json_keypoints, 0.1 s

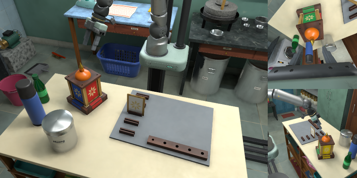R 494 -265 339, 45 -26 -86, 50 86 0, 60. Camera 1318 181 884, -71 -19 -67, -26 96 1
{"arm": {"points": [439.9, -233.5, 441.8, 473.5, -299.3, 339.1, 513.8, -230.4, 339.1]}}

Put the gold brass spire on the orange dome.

{"done": true}
